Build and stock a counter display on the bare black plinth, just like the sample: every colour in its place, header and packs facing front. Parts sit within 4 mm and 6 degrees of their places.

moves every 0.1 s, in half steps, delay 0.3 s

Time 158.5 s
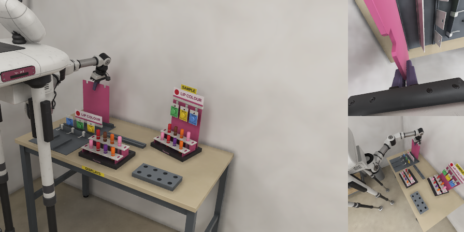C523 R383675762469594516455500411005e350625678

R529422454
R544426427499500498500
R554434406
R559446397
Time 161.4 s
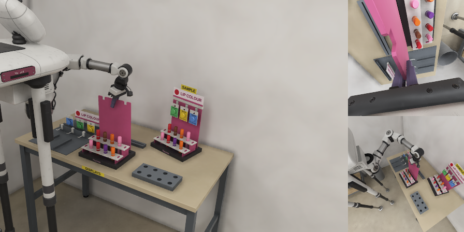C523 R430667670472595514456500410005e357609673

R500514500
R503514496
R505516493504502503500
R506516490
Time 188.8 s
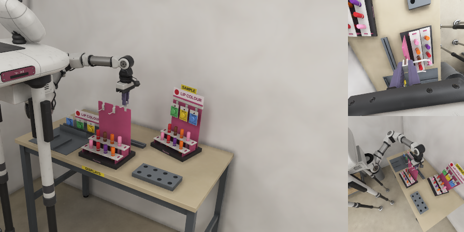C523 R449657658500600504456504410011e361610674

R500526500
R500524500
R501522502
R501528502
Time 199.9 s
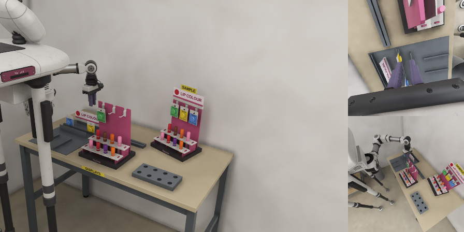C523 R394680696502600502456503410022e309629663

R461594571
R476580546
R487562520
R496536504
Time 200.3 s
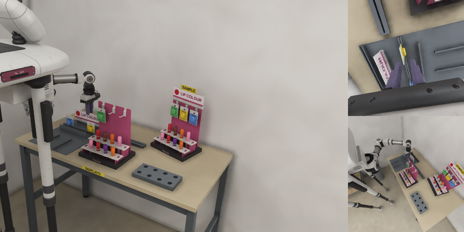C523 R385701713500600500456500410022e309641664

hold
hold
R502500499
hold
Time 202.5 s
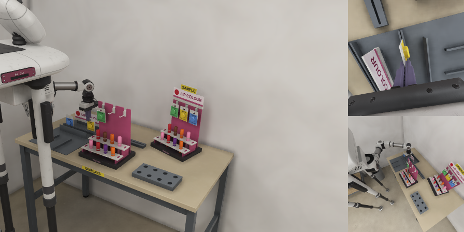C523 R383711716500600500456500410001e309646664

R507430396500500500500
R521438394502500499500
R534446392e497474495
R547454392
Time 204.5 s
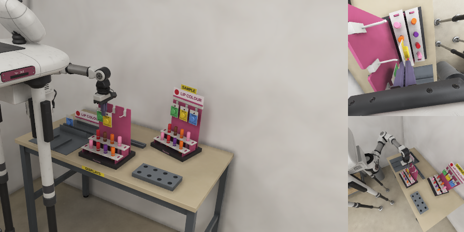C523 R421674654503600505456506410001e331618672

R511502522
R512504523
R512504525
R512502525
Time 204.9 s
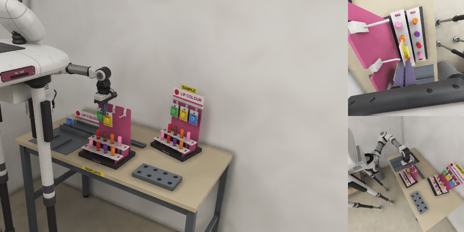C523 R422674655503600505456506410001e332618672

R511504522
R508506516
R506506508
hold
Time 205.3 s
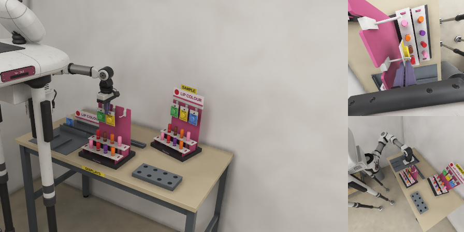C523 R424674660503600505456506411001e334619673

R500500500
hold
hold
hold
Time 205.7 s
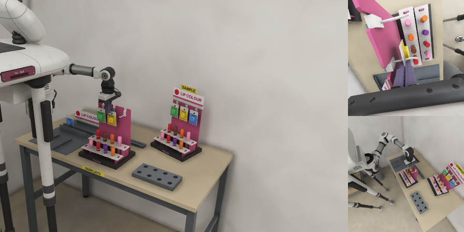C523 R426675662503600505456506411001e335620673

R500500500498500501512
hold
hold
hold
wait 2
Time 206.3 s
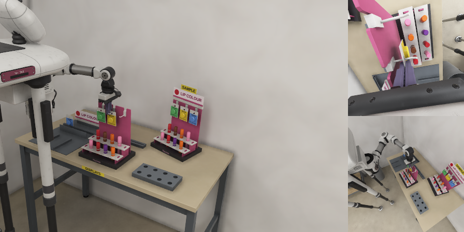C523 R426675662503600504456505410001e335620673

R499488498
R498464496
R497440495
R497424495
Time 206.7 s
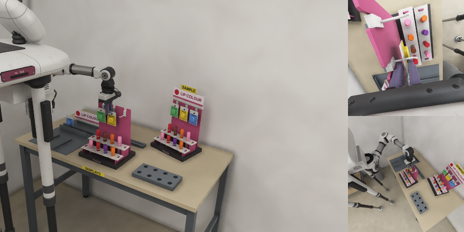C523 R426675662502600504456505410013e335620673

R492428502
R482444513
R461468535
R438490560
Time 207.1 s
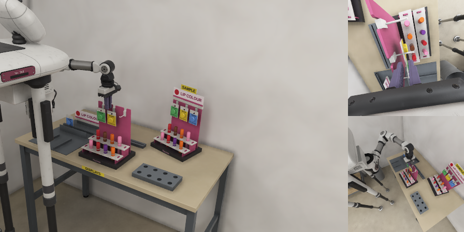C523 R425664661503600504456505410013e334615671

R420510578498500501503
R410522585
R410534585498500501504
R412544584e433530468
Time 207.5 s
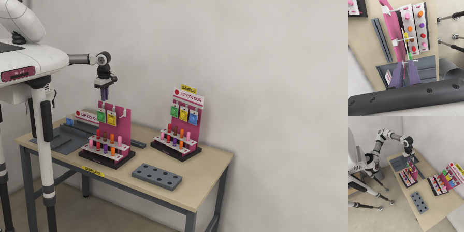C523 R418656668503600504456505410013e327614668

R413550581e439514463
R414554578501500502500e447516466
R416558577501500502503
R417562577499500503500
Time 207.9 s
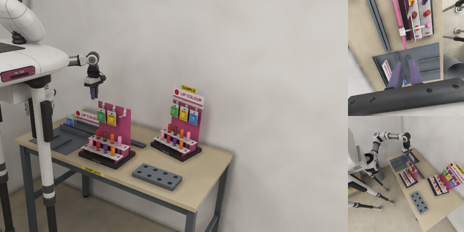C523 R399663686502600503456503410017e311622663

R417564577
R417564577
R417564577
R417562577500500500500
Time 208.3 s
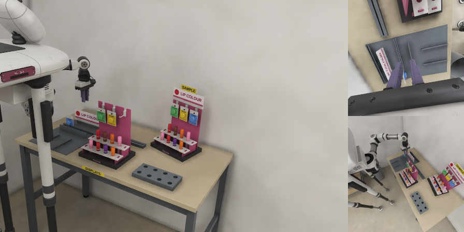C523 R381675702501600502456503410020e302628657

R417562577498500501500
R417562579
R423566574501500502503
R431570568
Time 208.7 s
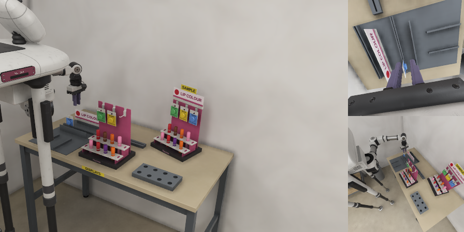C523 R363688718501600501455502410020e298635654

R449568550501500502500
R473560527
R494542510
hold
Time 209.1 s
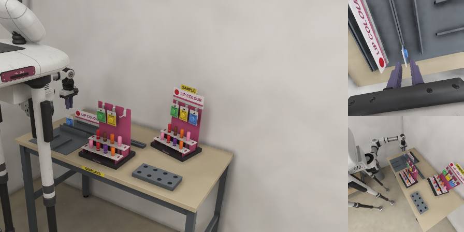C523 R347702733500600500456501410020e299642656

hold
R500500500
hold
R500500500
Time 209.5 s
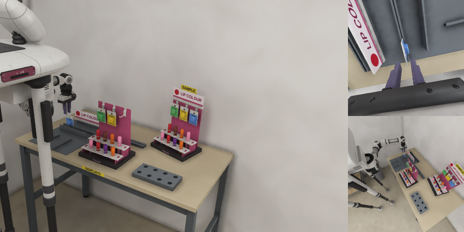C523 R343711737500600500455500410023e300647657

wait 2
R501518502
R501534502498500501500
R500540500
R500532500500500500477
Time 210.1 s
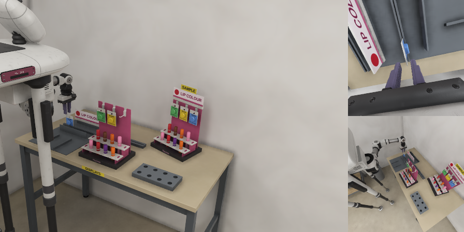C523 R343711737500600501456501410023e300647657

R500518500
R500506500
hold
hold
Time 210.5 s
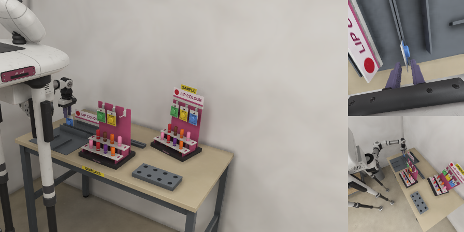C523 R343719737499600500455500410023e301650658

hold
R500496500
R500476500
R504452498
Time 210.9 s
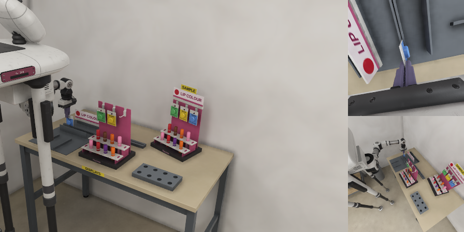C523 R343719737499600500456500410001e301650658

R513438482
R526438463
R545444433e476480478
R562448413502500499500e471482474
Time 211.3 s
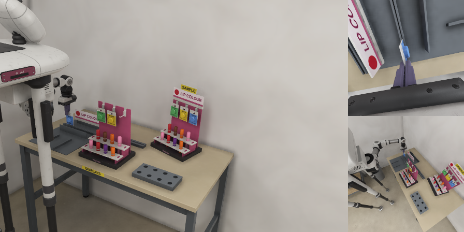C523 R344712737499600500456500410001e301648657

R571454400
R572456397
R573458395
R573458395499498498500
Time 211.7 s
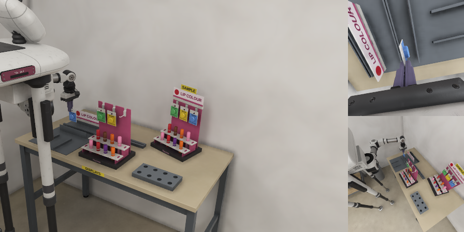C523 R354701722499600502455501411001e296643653

R575460394501500497500
R575462394
R576464396
R576464396499500498500
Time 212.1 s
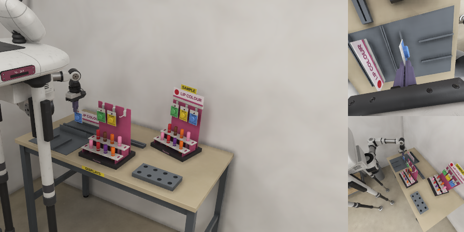C523 R369692700500600502456502410001e293637650

R578464397
R581466397
R585468402499500498500
R592470406501500497500
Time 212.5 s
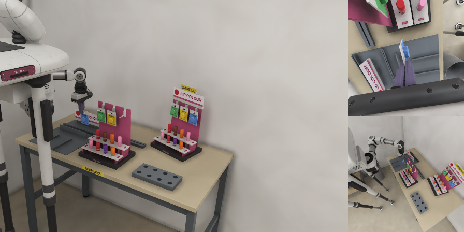C523 R385684679501600504455504411001e296632652

R599470411
R604474417
R610476425
R615480434501500497500
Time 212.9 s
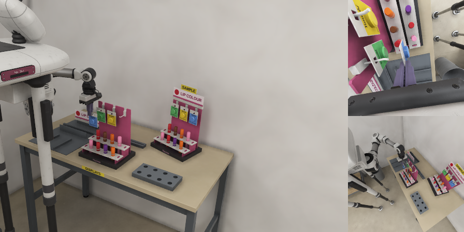C523 R403678658502600504455505411001e309624662

R608486453
R592492474
R566500503
R541506524
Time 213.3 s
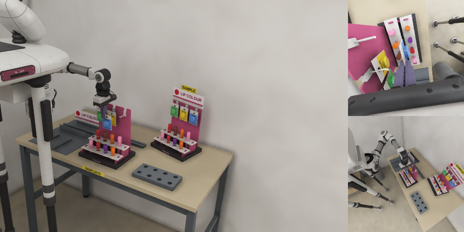C523 R423673645502600505455505411001e336615672

R518506522
R506504508500500500500
R501500502
hold
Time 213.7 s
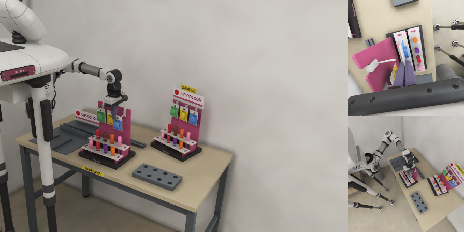C523 R438673645502600505456505411001e351613675

R501500502
R504500507
R508500516499498498500
R511502522
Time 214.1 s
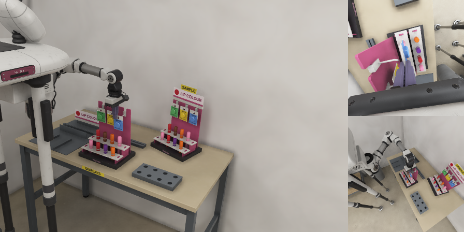C523 R438673646502600505456505411001e352613675

R512506523
R514504524
R514502524
R511504522
